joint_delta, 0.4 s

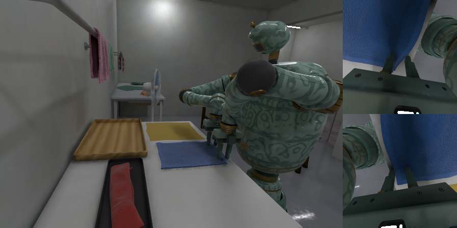R joints 77 27 -93 137 104 -118 59, 283 -74 15, 4 1 -100, 100 1 4, 29. L joints 111 14 -122 134 96 -72 51, 293 59 15, 4 -2 -100, -100 -1 -4, 29. Torso joints 297. Base. Camera 693 702 386, -23 -94 -26, -97 22 6

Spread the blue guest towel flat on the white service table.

R498501500500498500499497 L501496499496506499497497 B500500500
